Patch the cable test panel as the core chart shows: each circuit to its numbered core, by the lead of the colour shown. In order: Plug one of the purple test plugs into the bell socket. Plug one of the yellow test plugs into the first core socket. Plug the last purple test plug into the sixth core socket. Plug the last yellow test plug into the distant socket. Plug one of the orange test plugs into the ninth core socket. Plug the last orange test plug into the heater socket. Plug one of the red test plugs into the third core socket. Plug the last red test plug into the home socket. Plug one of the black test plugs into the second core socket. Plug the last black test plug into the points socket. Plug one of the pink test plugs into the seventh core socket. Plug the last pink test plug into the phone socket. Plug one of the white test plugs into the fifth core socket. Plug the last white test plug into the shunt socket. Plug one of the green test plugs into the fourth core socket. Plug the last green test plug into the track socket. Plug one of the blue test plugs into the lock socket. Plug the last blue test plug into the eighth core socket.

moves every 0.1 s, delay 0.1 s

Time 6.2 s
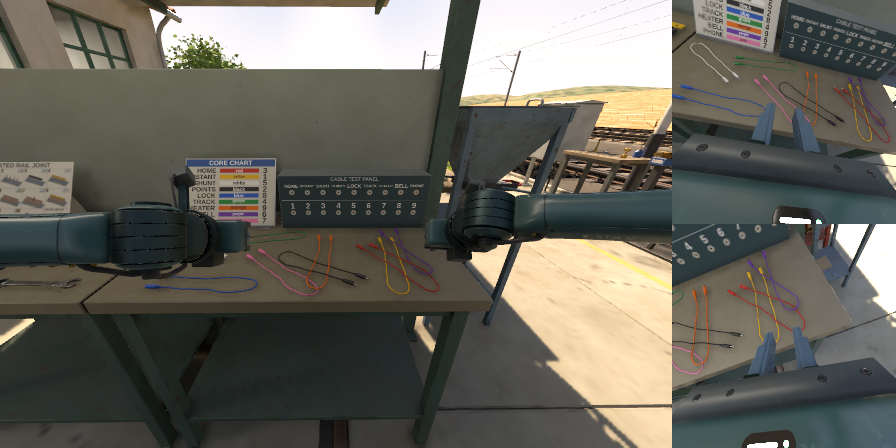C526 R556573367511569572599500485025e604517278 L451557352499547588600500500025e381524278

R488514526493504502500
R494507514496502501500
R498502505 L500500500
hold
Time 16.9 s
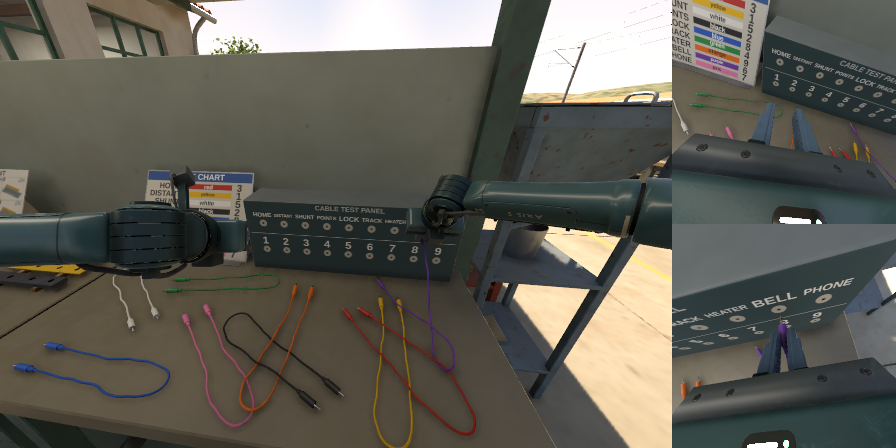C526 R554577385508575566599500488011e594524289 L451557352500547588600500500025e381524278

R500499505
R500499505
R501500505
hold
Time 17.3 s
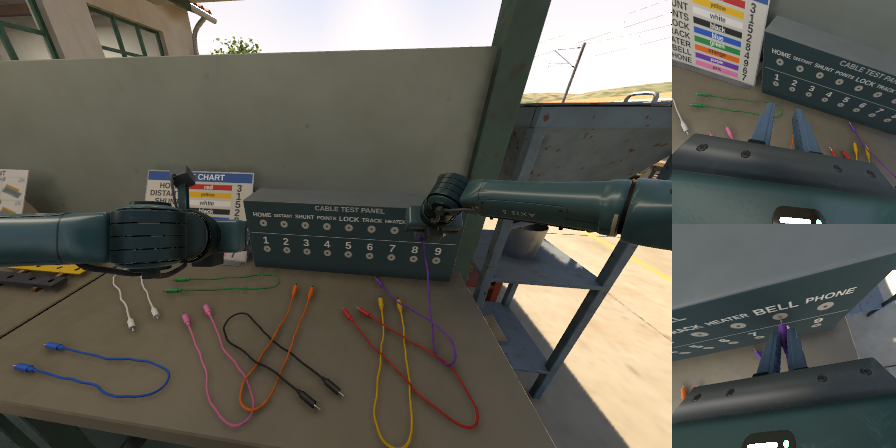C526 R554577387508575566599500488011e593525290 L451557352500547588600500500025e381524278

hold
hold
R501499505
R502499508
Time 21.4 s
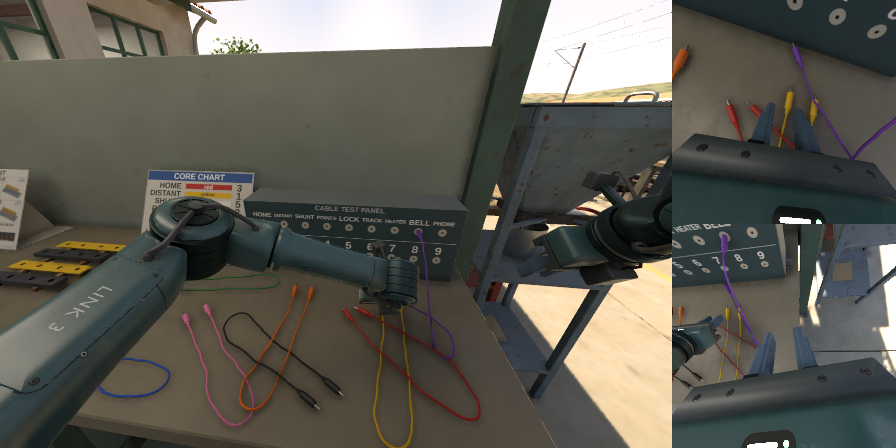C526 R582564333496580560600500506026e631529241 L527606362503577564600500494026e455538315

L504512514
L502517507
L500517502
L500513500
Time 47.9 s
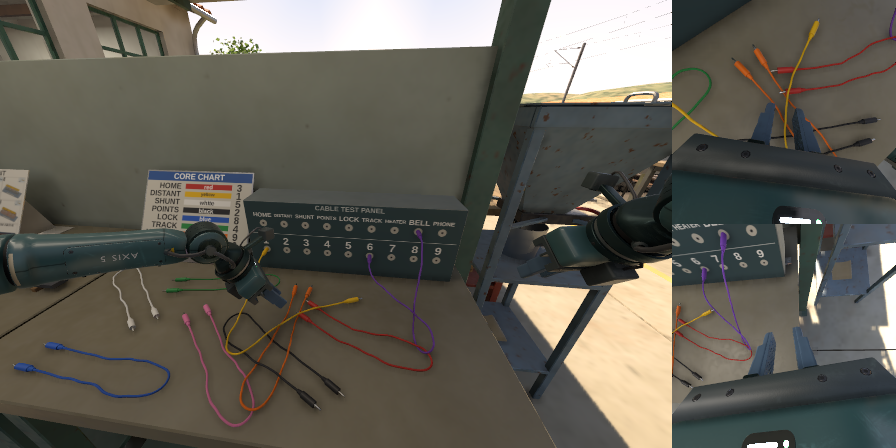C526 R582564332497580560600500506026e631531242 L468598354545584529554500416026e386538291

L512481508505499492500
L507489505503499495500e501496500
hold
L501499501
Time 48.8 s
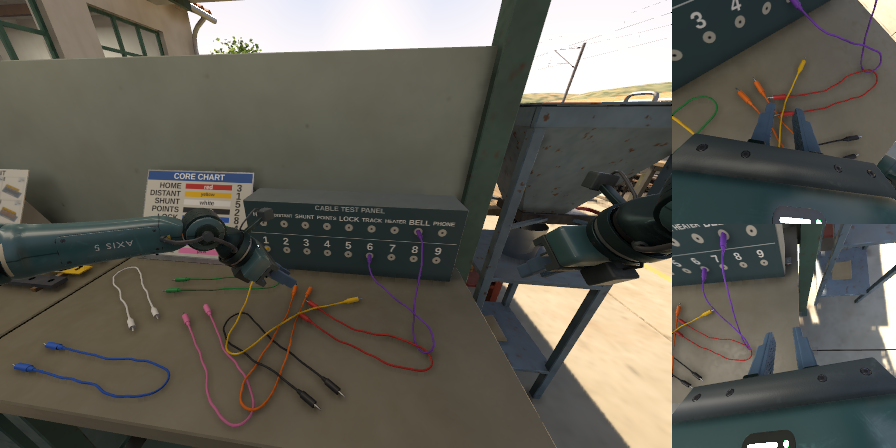C526 R582564332497580560600500506026e631531242 L473589358554577535554500416026e386537290

L546516518500513500500
L551519520500514500500
L544525517500512499500
L532528512501508499500
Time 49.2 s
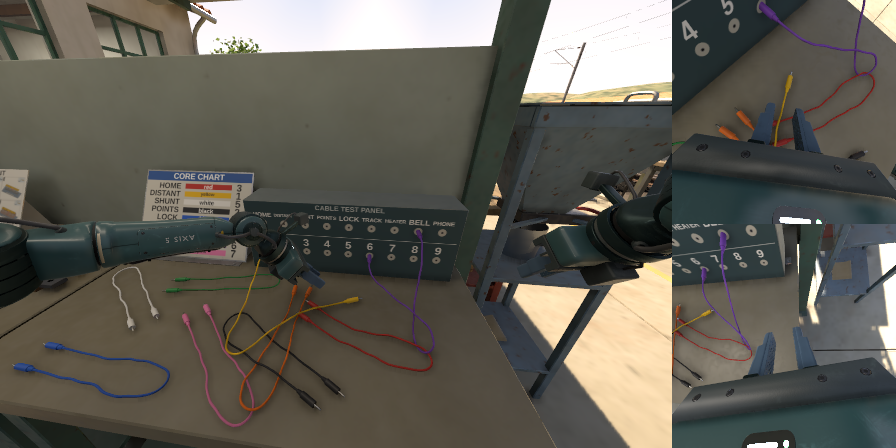C526 R582564332497580560600499506026e631531242 L492597365559577524537499407026e400541303

L518525507
L509517504
L503510501500500500500
hold
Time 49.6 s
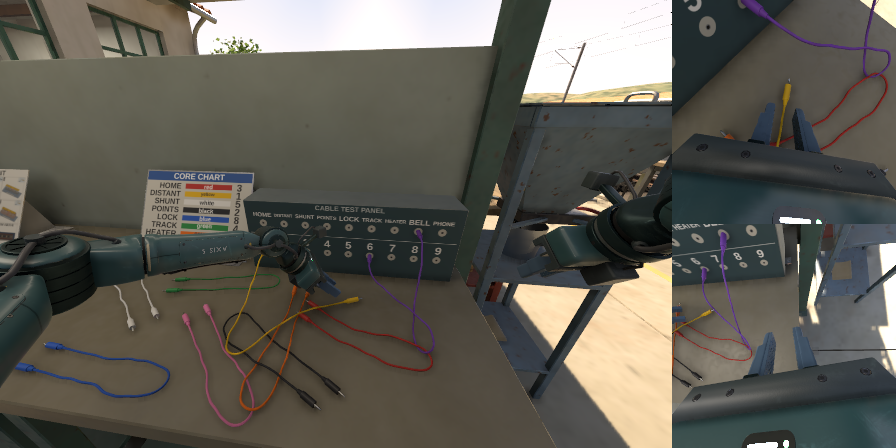C526 R582564332497580560600499506026e631531242 L499606368561576521533500406026e409547308

L500500500
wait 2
L507504502
L514508504
L519512505500499501500
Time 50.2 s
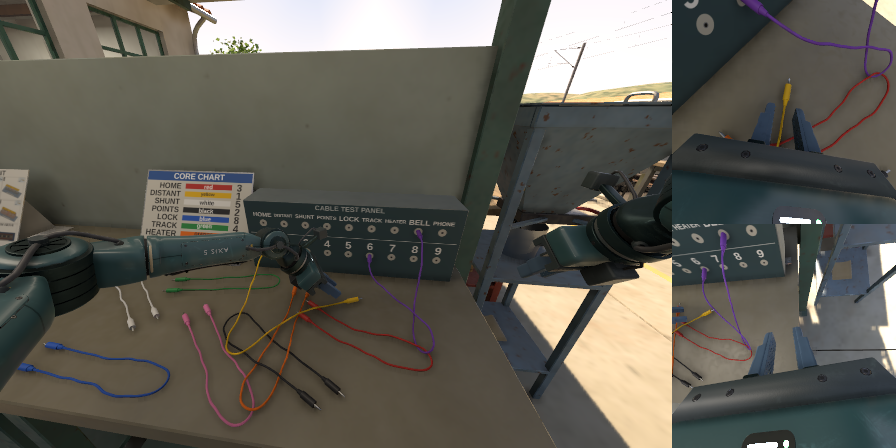C526 R582564332497580560600499506026e631531242 L500607368561576521533500405026e410548309

L519513505
L517515504
L512516503
L507515502
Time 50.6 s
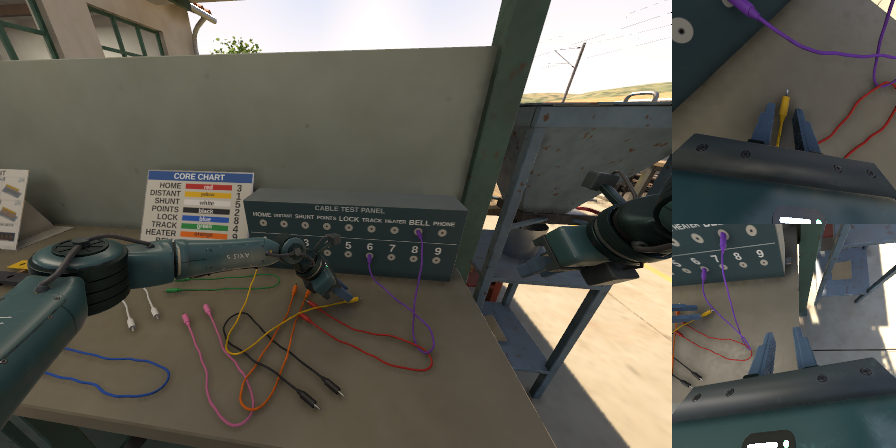C526 R582564332497580560600500506026e631531242 L507612370560577521533500406026e418551312

L504512501
L501507501
hold
L500501500
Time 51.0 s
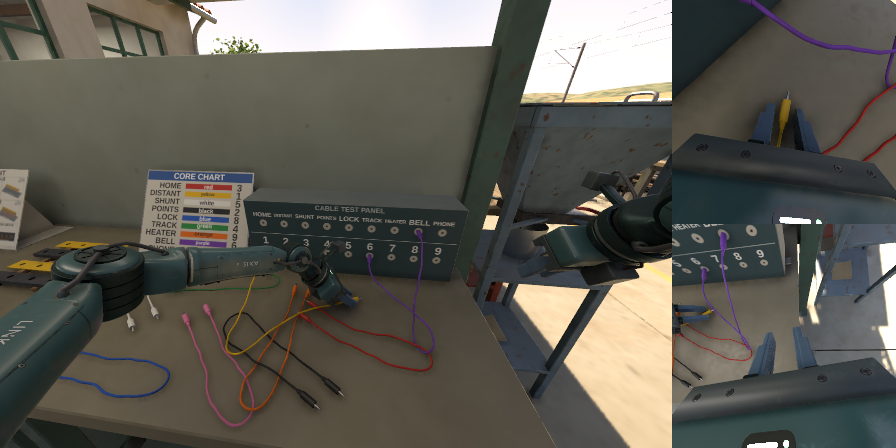C526 R582564332497580560600499506026e631531242 L510617370560577521533500406026e421554313

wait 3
L500502500
hold
hold
L500503500500500500474
hold
hold
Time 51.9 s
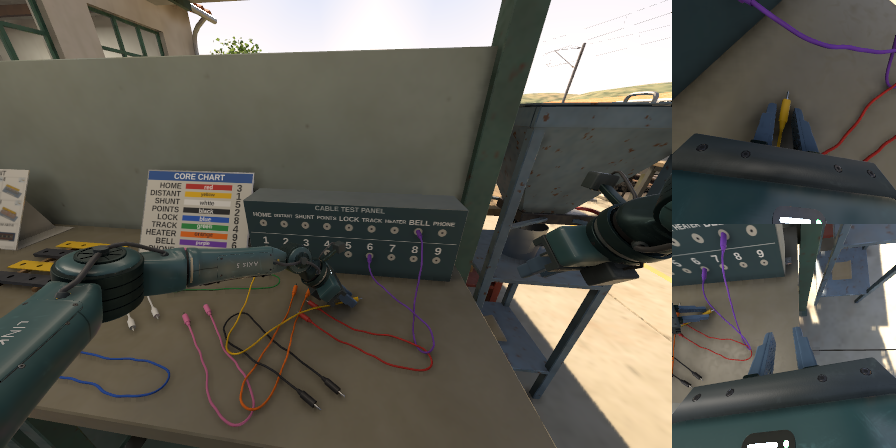C526 R582564332497580560600499506026e631531242 L510617370561576522533500406018e421554313

hold
hold
hold
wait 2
L491496498e492492498
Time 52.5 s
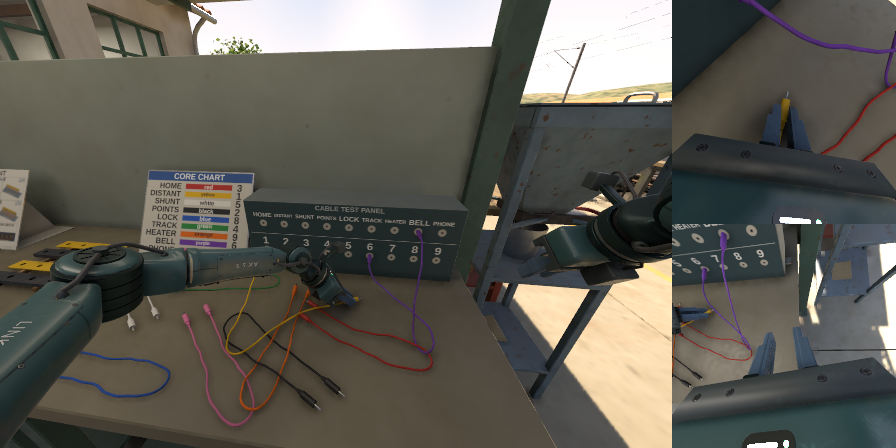C526 R582564332497580560600500506026e631531242 L510617370561576522533500406010e420554313

L480489494499499500500
L467475490500497500500
L459466486500494500500
L456457488500486500500
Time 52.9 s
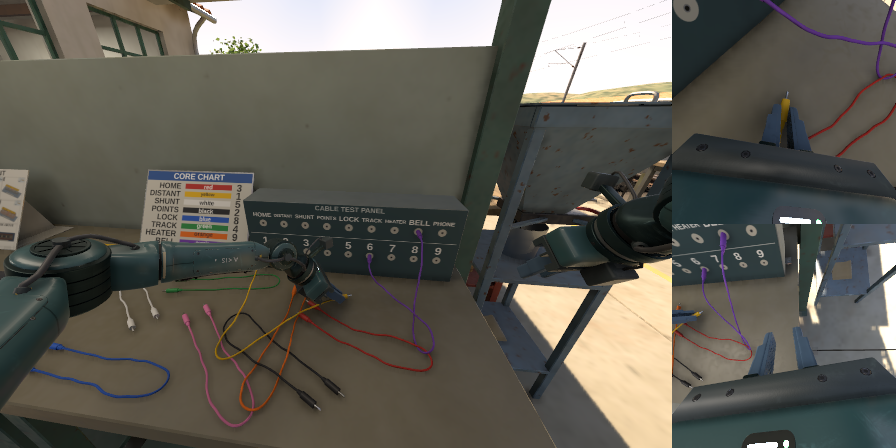C526 R582564332497580560600500506026e631531242 L500610367560576524536501407010e413549310

L458454492499477500500
L459460499500470500500
L459470507500466500500
L458472515500464500500
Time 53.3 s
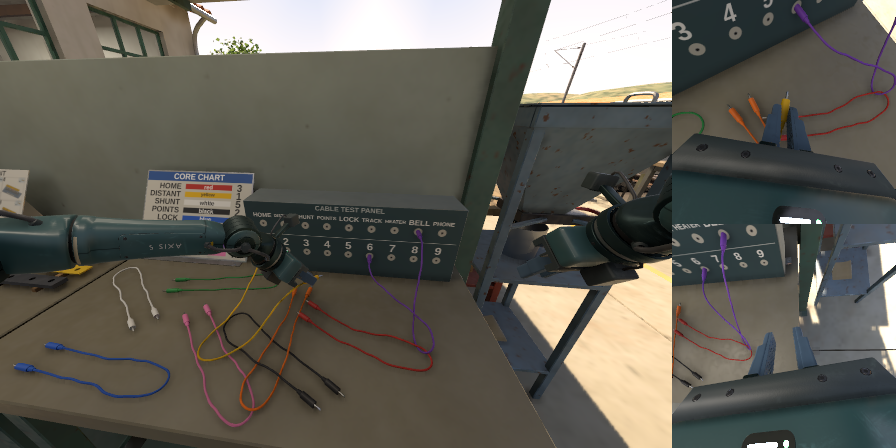C526 R582564332497580560600500506026e631531242 L482594365549576543566500425009e397535300

L458470521500464500500
L459467529501464500500
L464467535501466500500e511483503
L473476540501473500500e519486510
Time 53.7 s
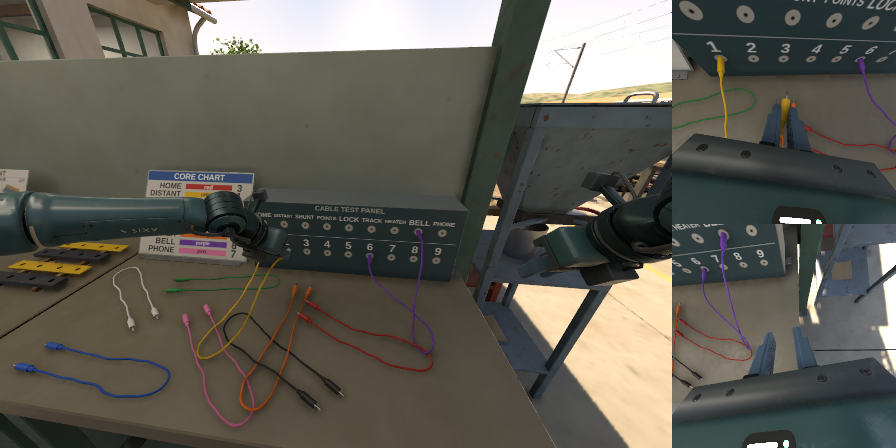C526 R582564332497580560600500506026e631531242 L465581375522575562594500467010e394527295

L483489539500482500500e522494514
L493502531500491500500e519502514
L499505523e514504511
L502505511
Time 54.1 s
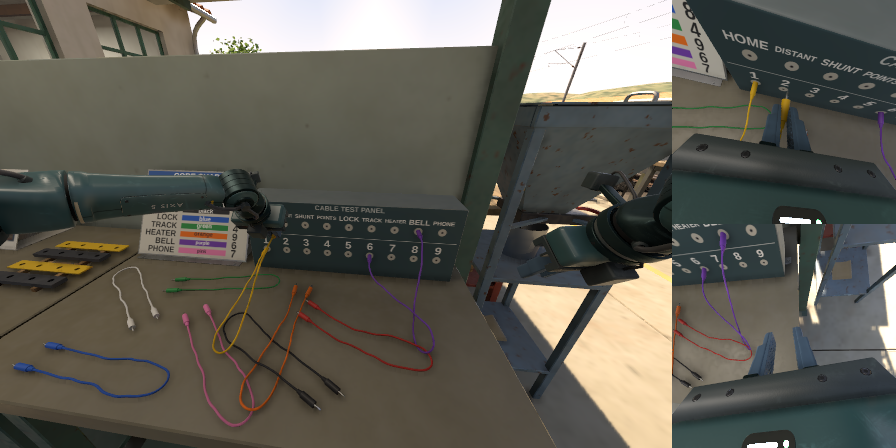C526 R582564332497580560600499506026e631531242 L459577389507576565599501489010e402524300

L501502504
hold
hold
hold
L501500505500501500500
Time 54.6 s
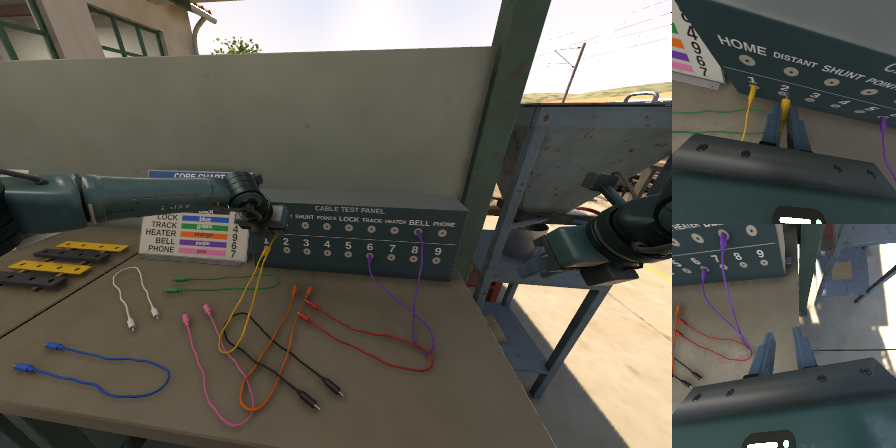C526 R582564332497580560600500506026e631531242 L459578391507575566599500489010e404525301

L501500510
L501500513500501500500
L501499513
L501499510
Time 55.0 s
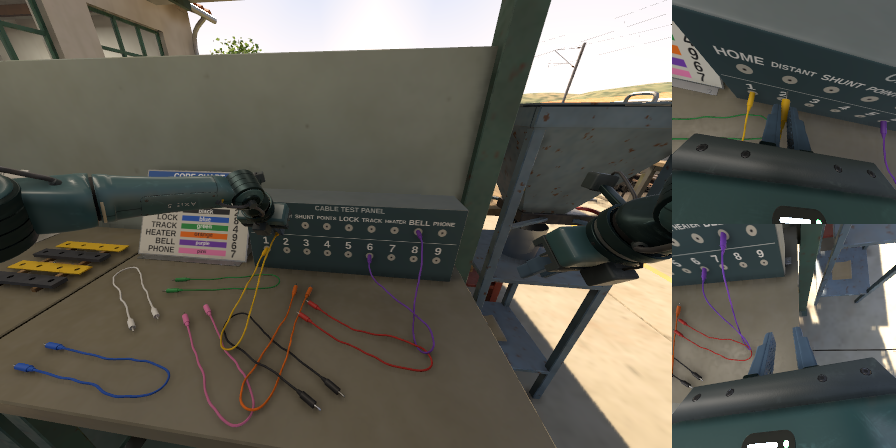C526 R582564332497580560600500506026e631531242 L459578395508575565599501488010e406526303

L502500508
L501500506
L501500506
L501500505
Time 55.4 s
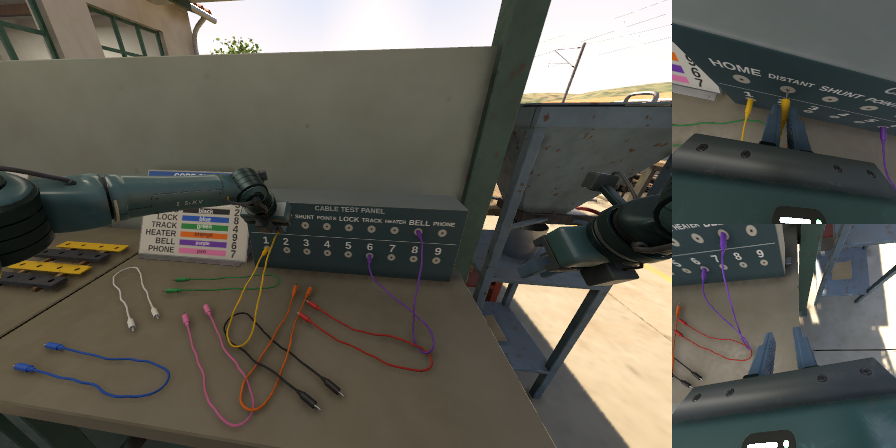C526 R582564332497580560600500506026e631531242 L460578399508575565599501488010e408527305

L501500506
hold
hold
hold
hold
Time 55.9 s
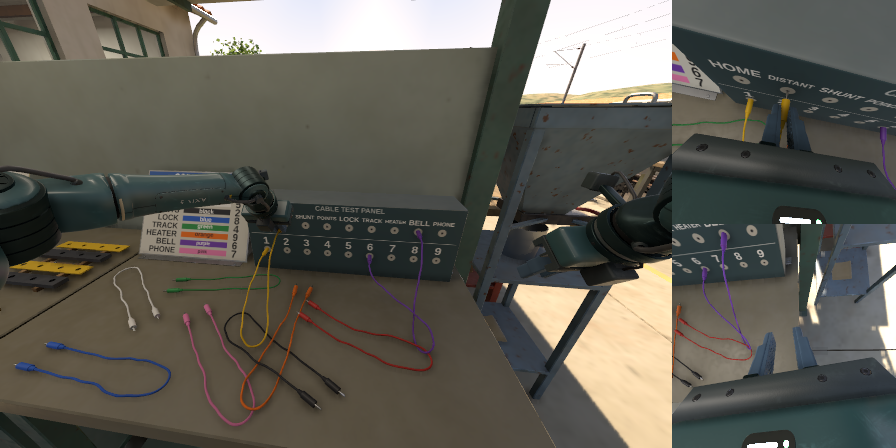C526 R582564332497580560600499506026e631531242 L460578399507576564599501488010e410527306

L500500502
L500500499
L500501497
L500499498
L500498501
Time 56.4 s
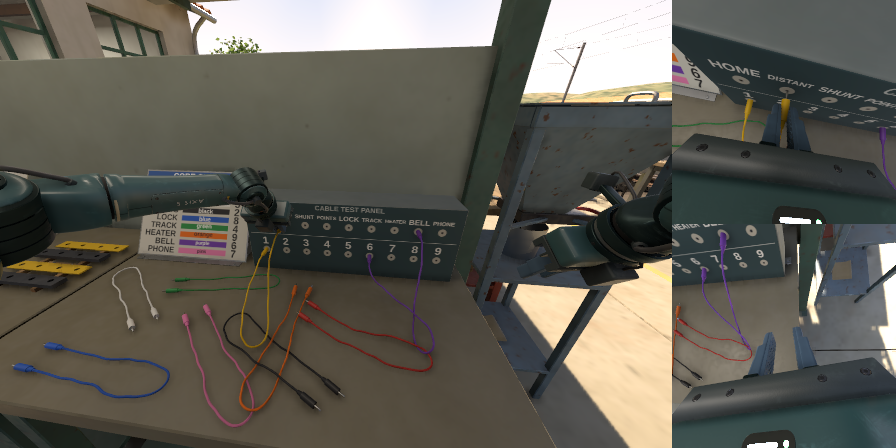C526 R582564332497580560600500506026e631531242 L460578398508575566599501488009e408527305

L500499503
L501500504
L501500505
hold
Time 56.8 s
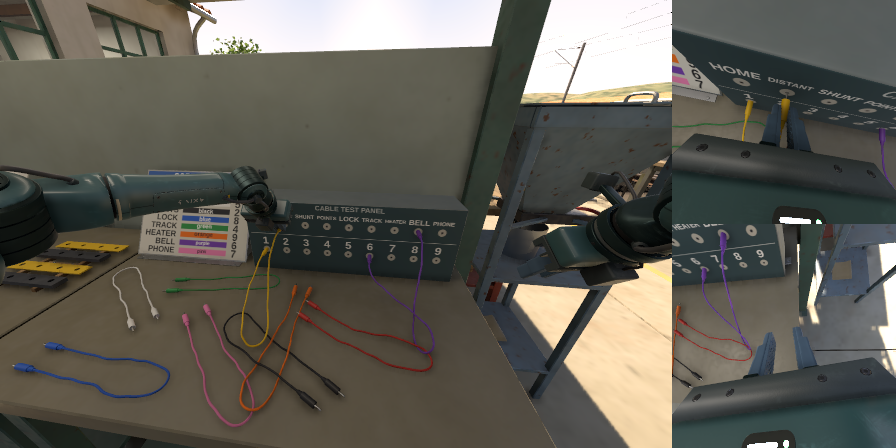C526 R582564332497580560600500506026e631531242 L460577399508575565599501488009e409527305

hold
hold
L501500505
L501500508
L502500509
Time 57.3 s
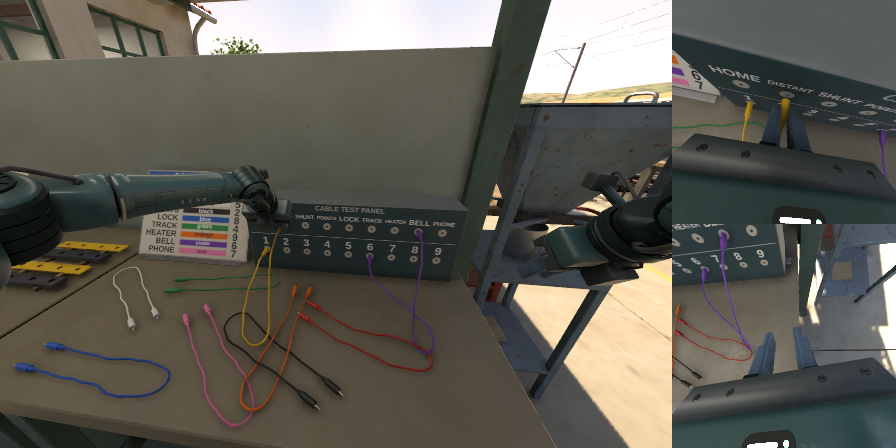C526 R582564332497580560600499506026e631531242 L460577401507575565599501488009e410527306

L502500510
L502500512
L502500513
L502499512
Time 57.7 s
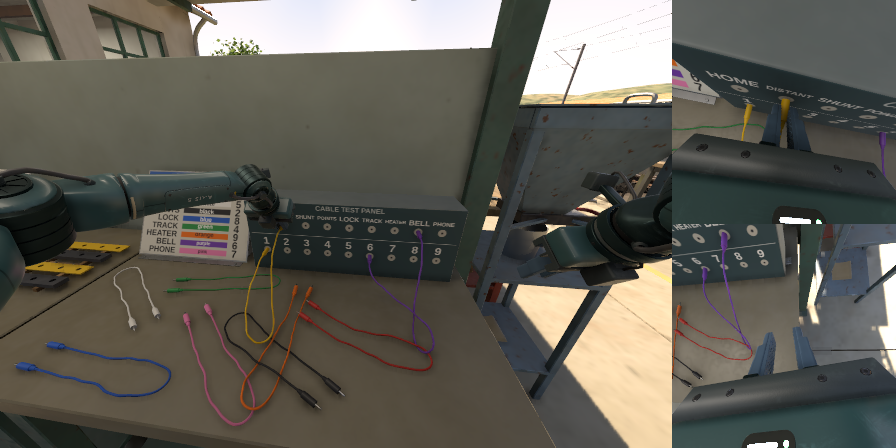C526 R582564332497580560600499506026e631531242 L460578403507576564599501488010e412528308

hold
hold
R489506511500503501500 L501499508
R476511521501505501500 L501500504
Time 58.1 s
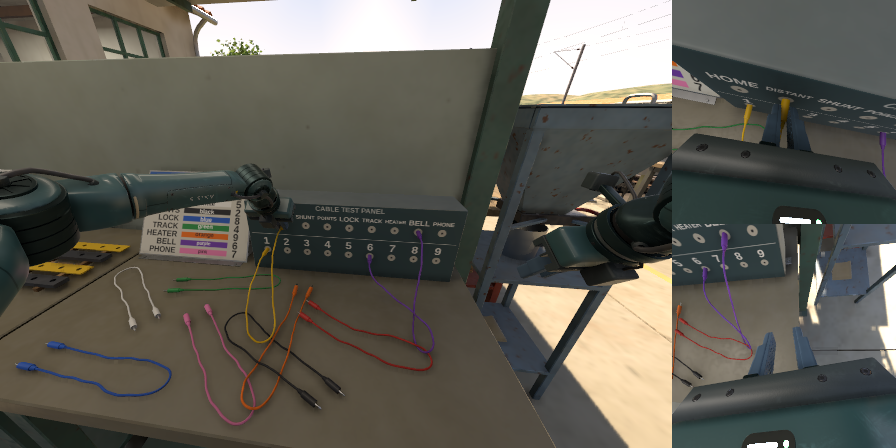C526 R582563333497580560600499506026e631531243 L460578403507577564599501488010e413528308

R462516529501508500500e479479545 L501500501
R455517533502510500500e470476554 L500500499502501499516
R451518534502510500500e462480558 L501500498
R450518534503510500500e456487558 L501498497
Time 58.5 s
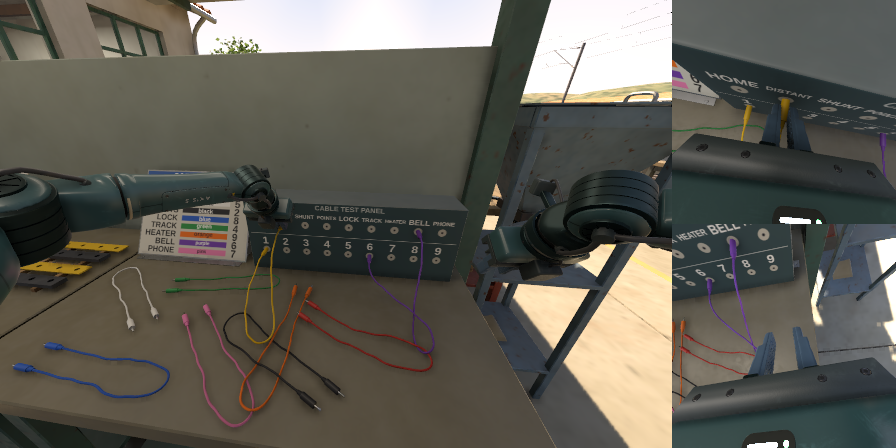C526 R568569342503579561600500495026e623524258 L460577402508575565599501488010e411528306

R452517533503510500500e452493554 L498490488
R455516531502509500500 L495482476500500499500e483485486
R463513525502507500500 L493474463499500499500
R473509518502506499500 L491473453499501500500
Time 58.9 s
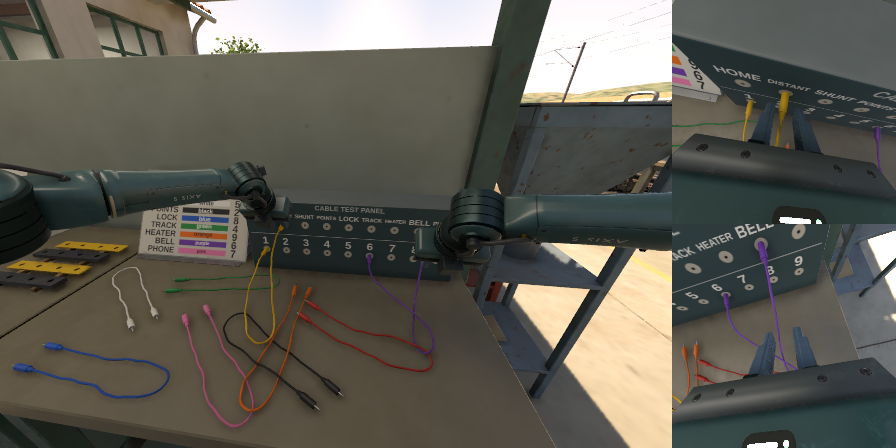C526 R548577356511578562598500482026e604520281 L459574397509575566599500487026e407525303

R486505510 L486480446498504500500
L480490443497506501500
L478496443497507501500
L478498443497508501500e462510460
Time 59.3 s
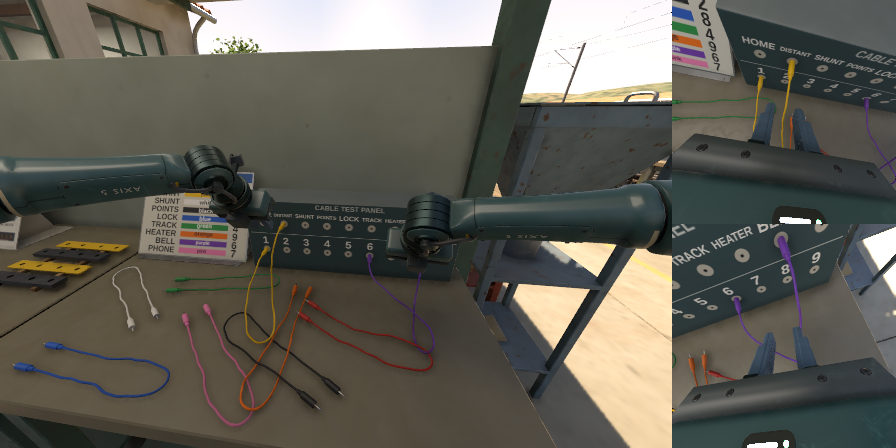C526 R540579361516577562597500476026e595521288 L454565376511576564599500483026e392521290

L480499448497507501500
L483499456497506501500
R500500500 L487500467497504500500
L491500478498503500500
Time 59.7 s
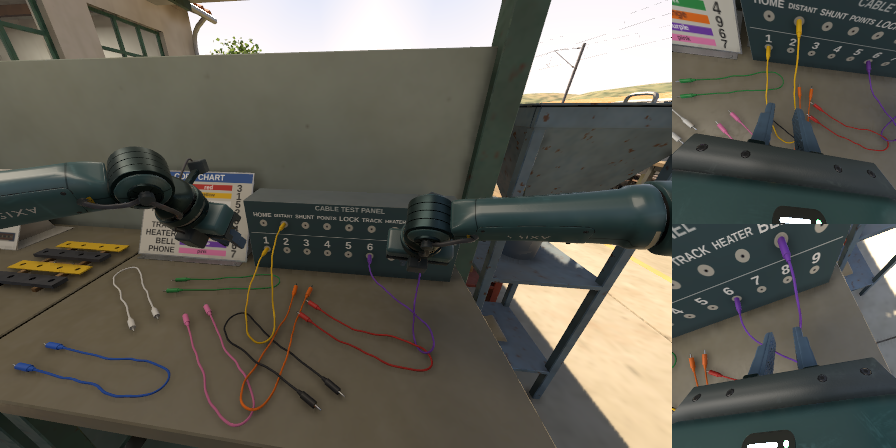C526 R541579361515577562597500476026e595521288 L446564354516578560596500473026e378527275

L495500488
hold
hold
hold
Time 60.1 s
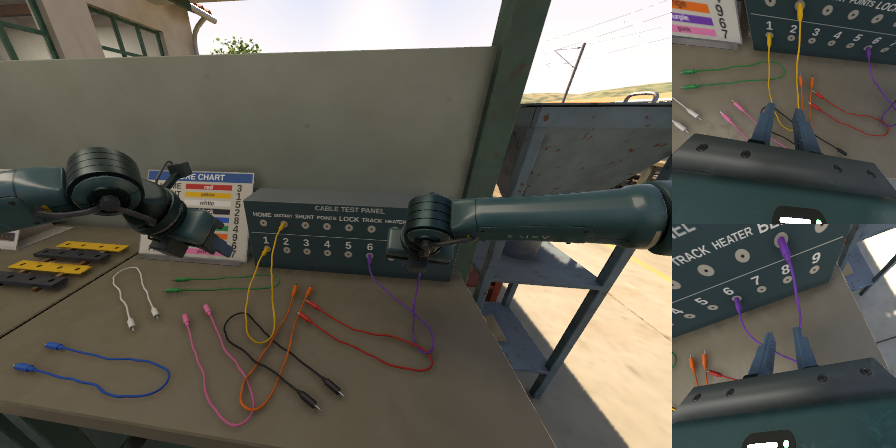C526 R541579361515577562597500476026e595521288 L443564348518579559596500471026e375530270

B500501500
B500504500
B500509500
B500514500
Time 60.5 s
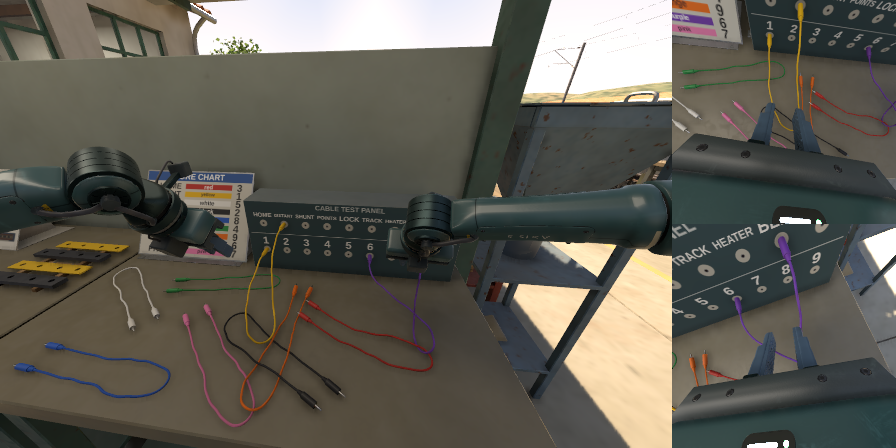C526 R540579361515577562597500476026e595521288 L443564348518579558596500471026e374530270

B500519500
B500523500
B500527500
B500531500
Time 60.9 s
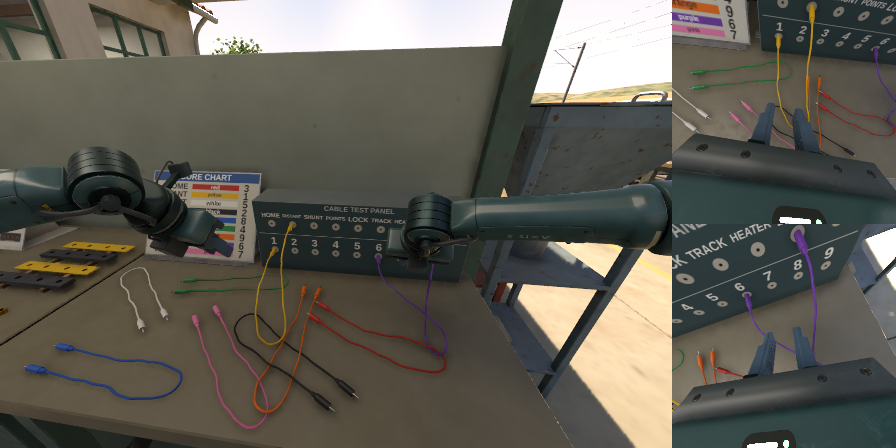C526 R540579361515577562597500476026e595521287 L443564348518579558596500471026e375530270

B500534500
B500536500
B500537500
B500538500
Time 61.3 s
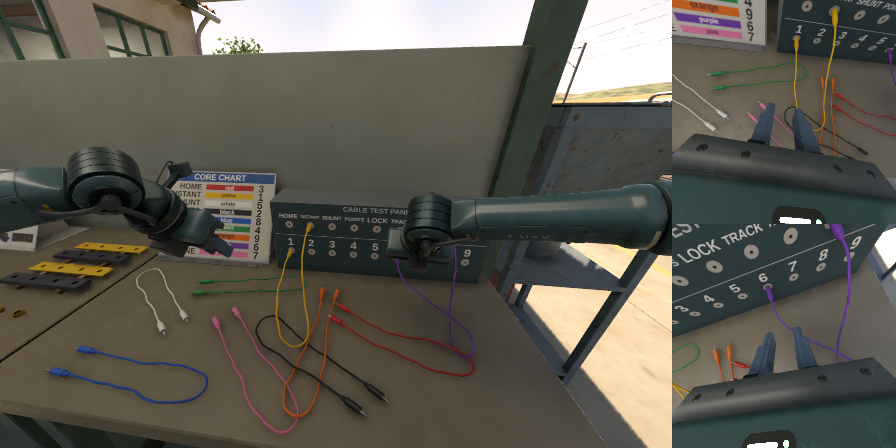C526 R541579361515577562597500476026e595521287 L443564348518579558596500471026e375530270

B500539500
B500539500
B500537500
B500536499
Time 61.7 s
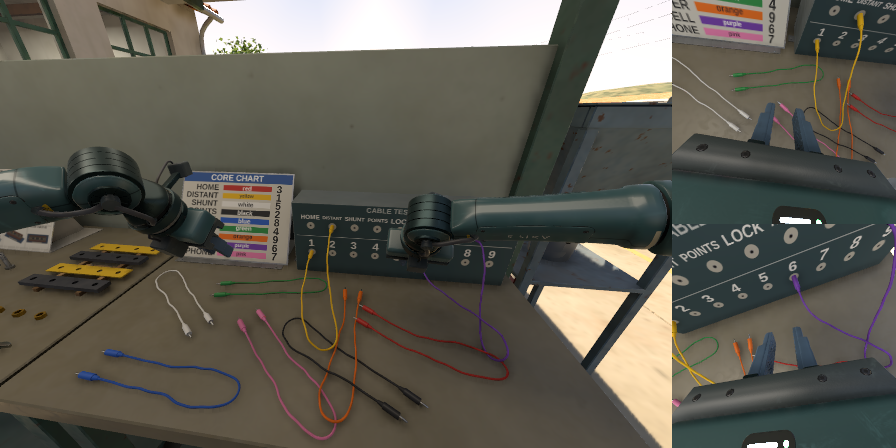C526 R541579361515577562597500476026e595521287 L443564348518579558596500471026e375530270

B500534499
B500532500
B500528500
B500525500
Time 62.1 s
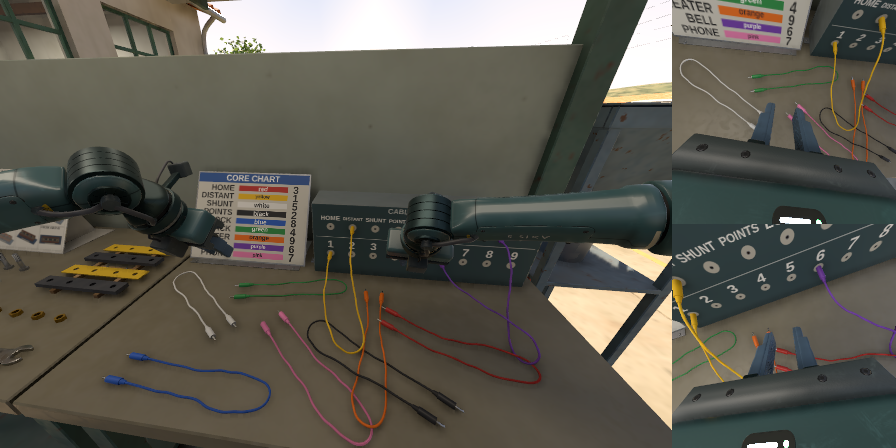C526 R541579361515577562597500476026e595521287 L443564348518579558596500471026e375530270

B500521500
B500517500
B500511500
B500506500
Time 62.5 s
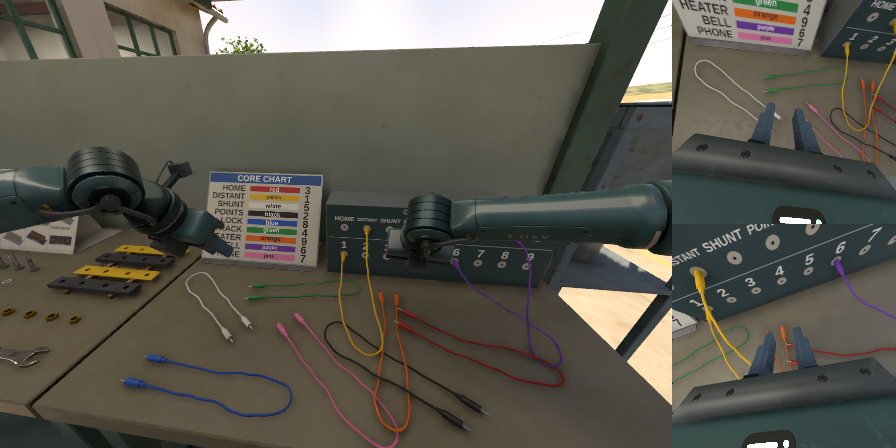C526 R541579361515577562597500476026e595521287 L443564348518579558596500471026e375530270

hold
hold
hold
hold
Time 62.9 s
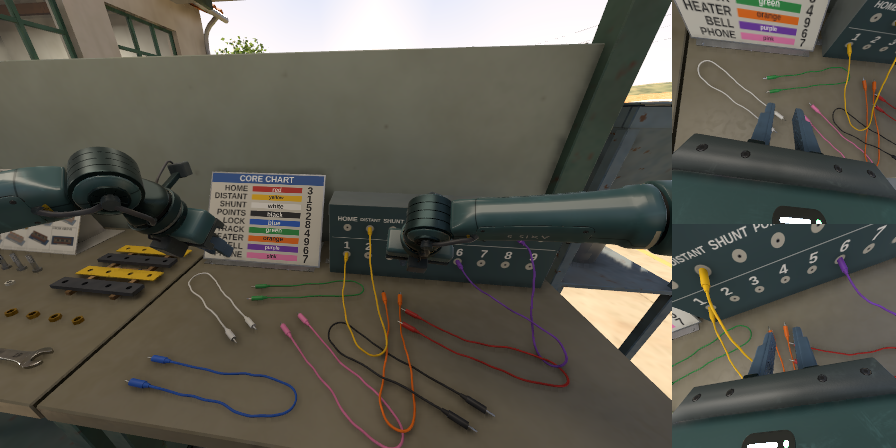C526 R540579361515577562597500476026e595521288 L443564348518579558596500471026e375530270

R499513498500500500481
R498527496
R496540494500499500500
R496545495
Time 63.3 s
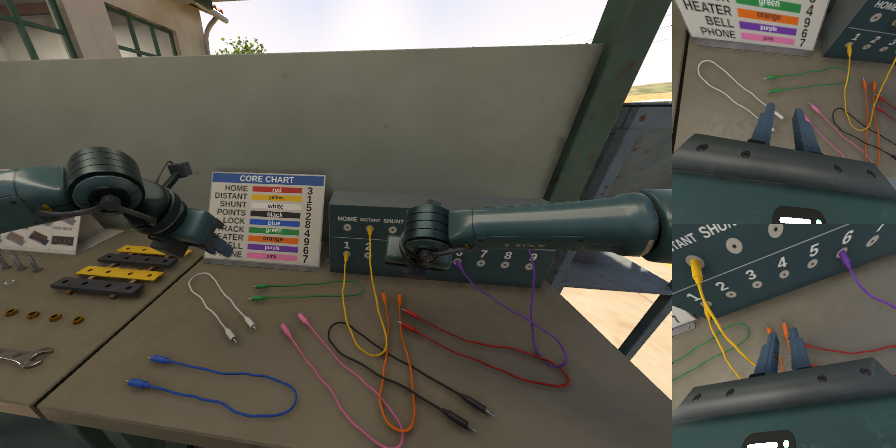C526 R540584360515577562597500476011e595524289 L443564348518579558596500471026e375530270

R498542499e496519508
R500536503500499500523e495516507
R501525505
R501516504500500500500
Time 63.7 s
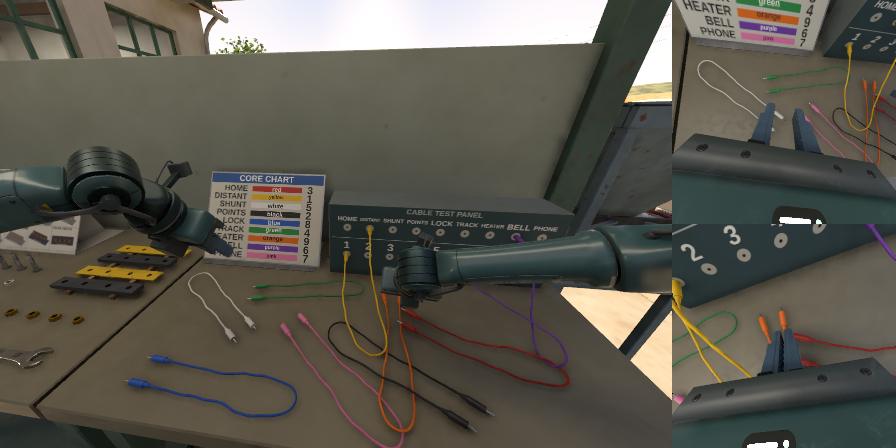C526 R539601359515577563597500477007e593532292 L443564348518579558596500471026e375530270

R501507502
hold
hold
R502500507
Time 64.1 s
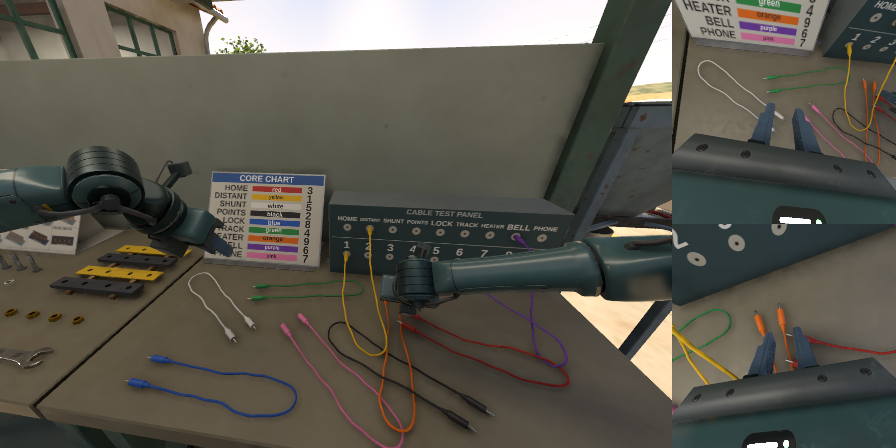C526 R539606360515577563597500477026e592534293 L443564348518579558596500471026e375530270

R503500515
R503502520
R503504521
R503509518
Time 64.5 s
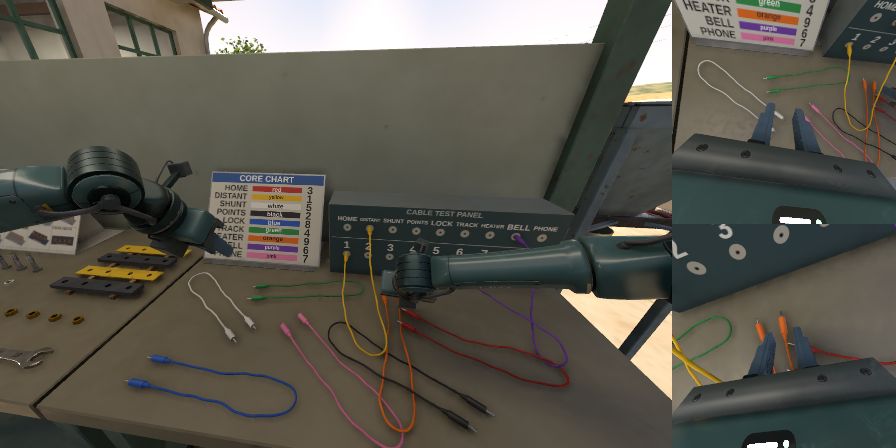C526 R540606365515577562597500477026e591535294 L443564348518579558596500471026e375530270

R502516512
R501519506
R500518501
R500514500e497506502
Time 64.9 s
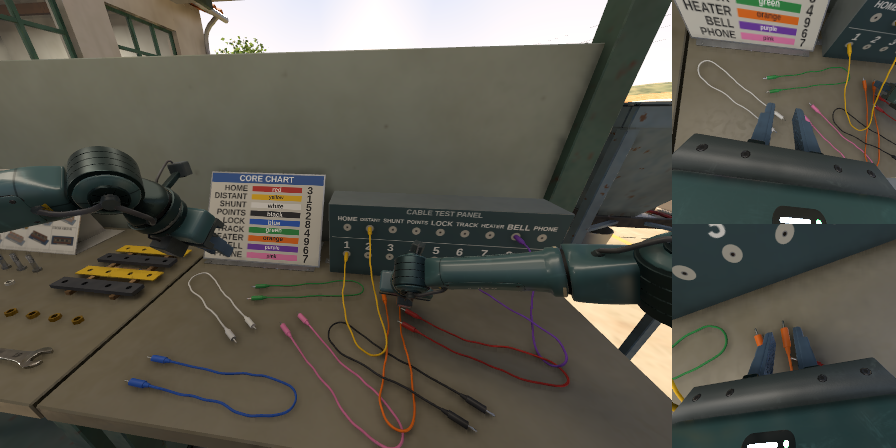C526 R541612371515577562597500477026e589540295 L443564348518579558596500471026e375530270

R500512499e498503501
R500506500
hold
hold
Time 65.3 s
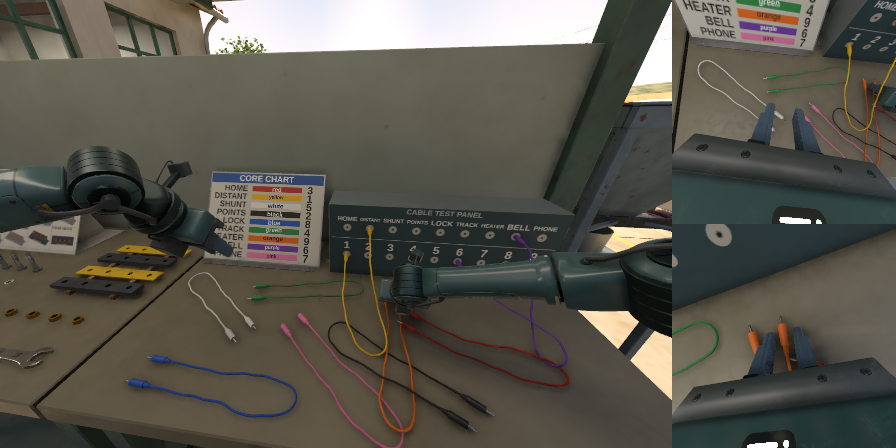C526 R541616371514577563597500477026e588542296 L443564348518579558596500471026e375530270

R500501500500500500474
hold
hold
hold
hold
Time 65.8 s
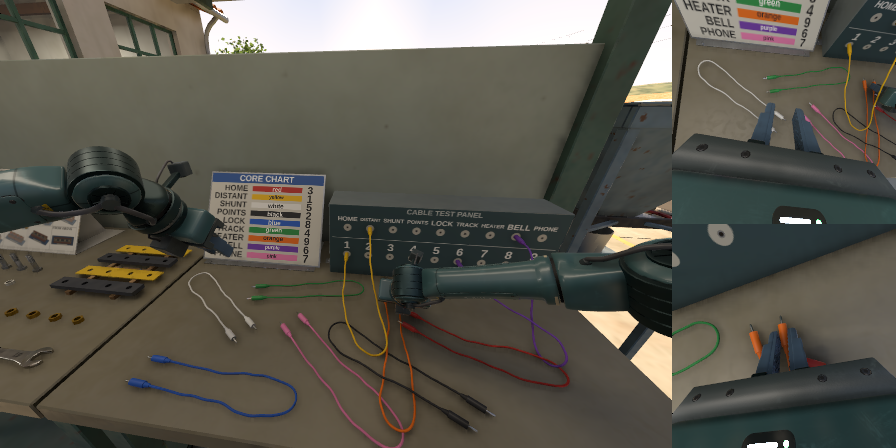C526 R541616371514576563597500478011e588542296 L443564348518579558596500471026e375530270

hold
hold
hold
R501491500
R500479499
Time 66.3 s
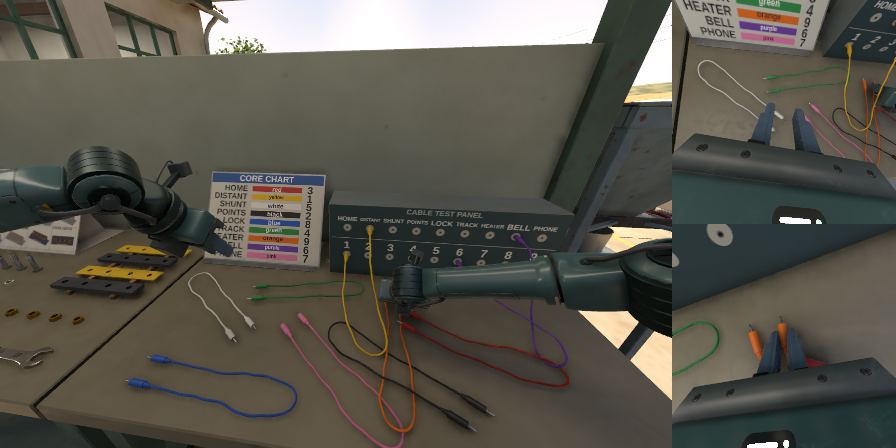C526 R541616371514576563597500477010e588542296 L443564348518579558596500471026e375530270

R494463497
R490453492500499500500
R494445487e507467490
R504447484500499500500e513467485
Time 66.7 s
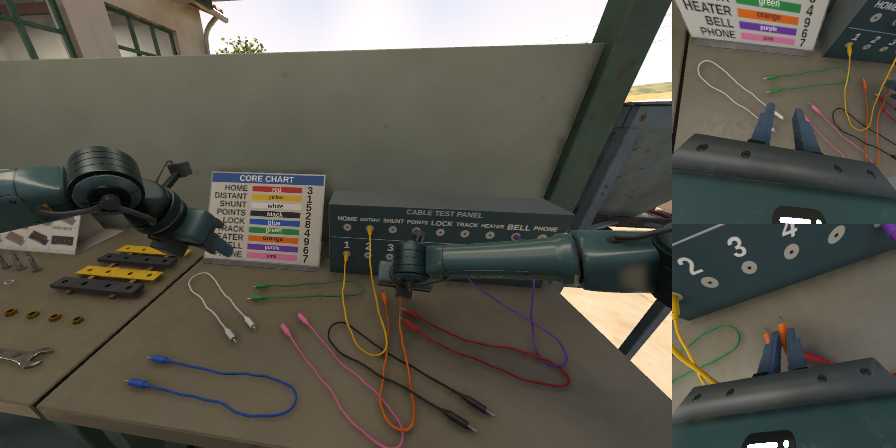C526 R539600368514576563598500478010e590535294 L443564348518579558596500471026e375530270

R523457482500498500500
R540470481
R552483482500498500500
R557492483e544500461
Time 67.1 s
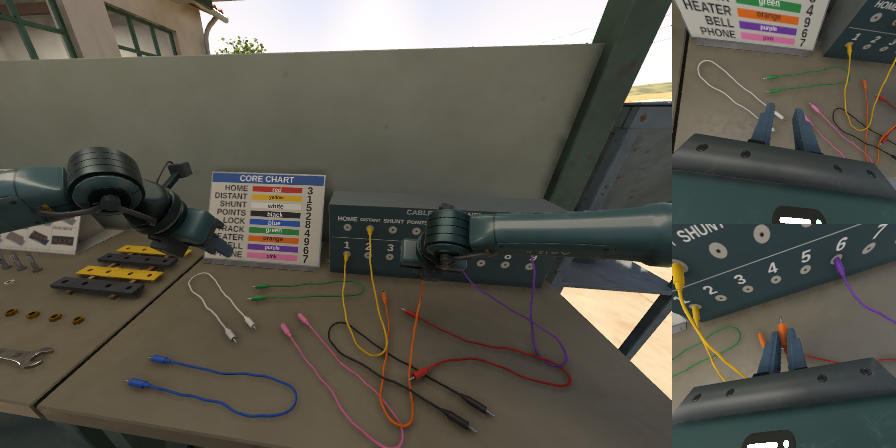C526 R550584361512576564598500481010e600524285 L443564348518579558596500471026e375530270

R558498484500498500500e540503459
R557499485
R559500486499499500500
R559500487499498499500
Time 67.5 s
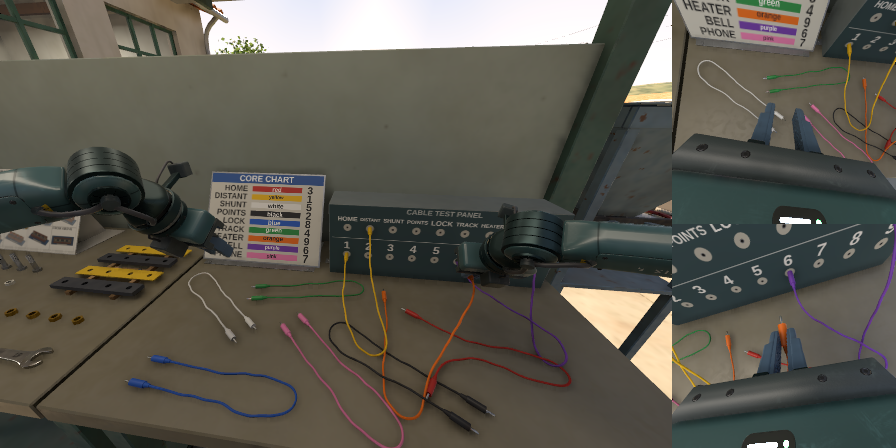C526 R574582354511576564599500483010e618526268 L443564348518579558596500471026e375530270

R558499489
R558499490500499500500e519514462
R558499491500499500500e515512464
R560500492500498500500e512514467
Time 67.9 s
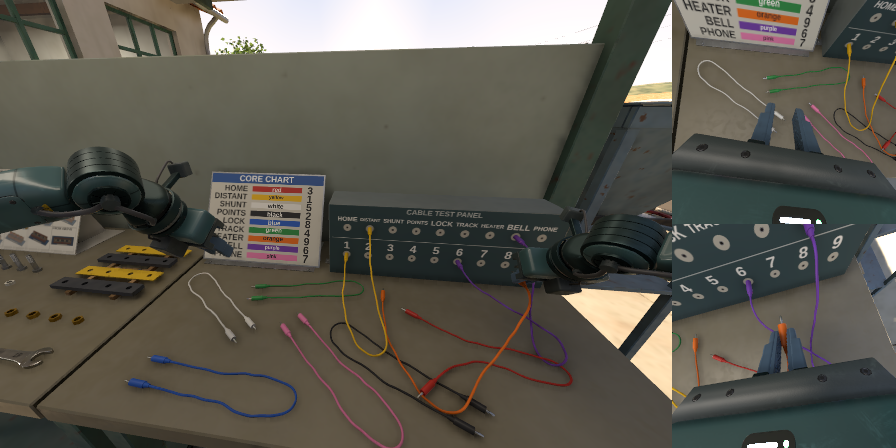C526 R599582350510576564599500485010e629533251 L443564348518579558596500471026e375530270

R559504493500498500500e509515473
R556509497e506512481
R546517510500499499500e501505499
R533523524500498499500e496501519
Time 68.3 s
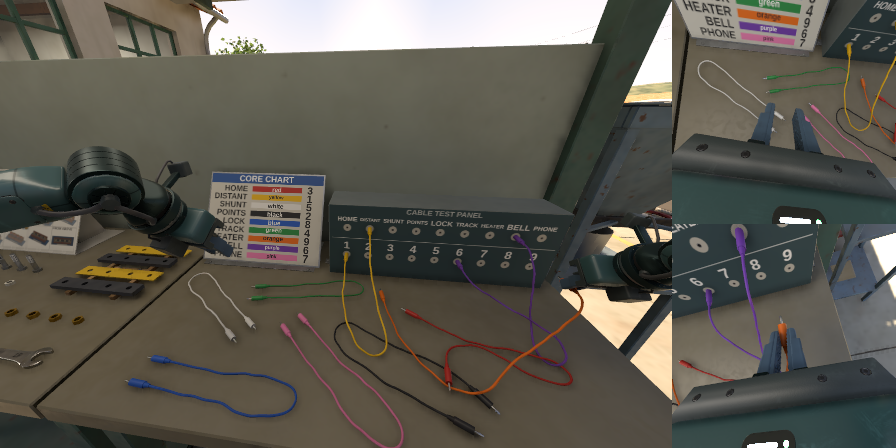C526 R623584349508576565599500487010e633538239 L443564348518579558596500471026e375530270

R519520535e491496533
R510512537
R504505531
R501502521
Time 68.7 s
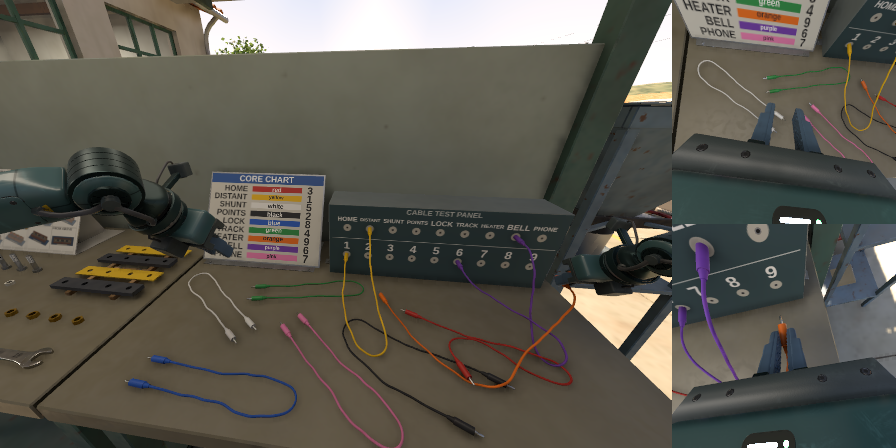C526 R631591362508576565599500489010e630537251 L443564348518579558596500471026e375530270

R500501511
hold
hold
hold
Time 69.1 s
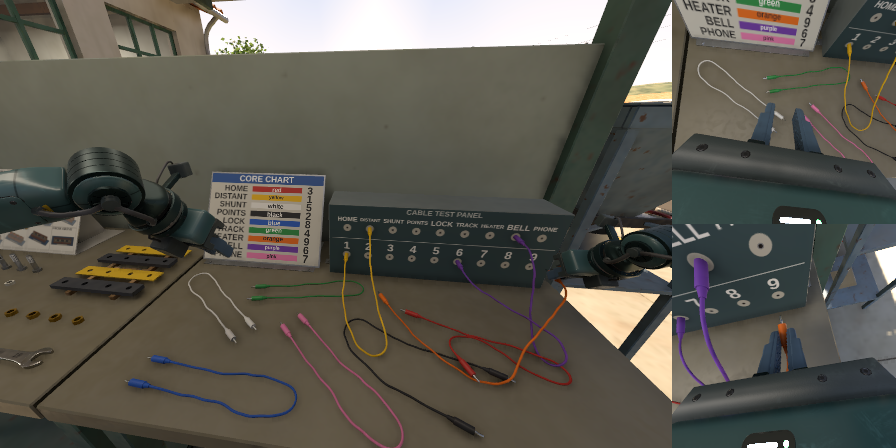C526 R631592366508576565599499489010e627537256 L443564348518579558596500471026e375530270

hold
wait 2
R501505506
R501511513
R501515517
